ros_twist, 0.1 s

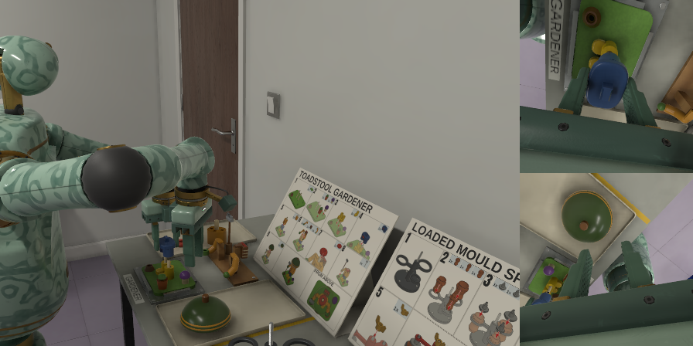R 410 -255 196, 0 1 -100, -57 -82 -1, 37. L 401 12 109, -1 -1 -100, 100 10 -1, 41. Base. Camera 194 -1164 654, 35 89 -29, 93 -37 1

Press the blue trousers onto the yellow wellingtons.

right_twist: {linear: {x: 0.000, y: 0.000, z: 0.000}, angular: {x: 0.00, y: 0.00, z: 0.00}}
right_gripper: {position: 0.037}
left_twist: {linear: {x: 0.003, y: 0.006, z: -0.058}, angular: {x: -0.02, y: 0.04, z: -0.05}}
left_gripper: {position: 0.031}
cmd_vel: {linear: {x: 0.000, y: 0.000}, angular: {z: 0.00}}
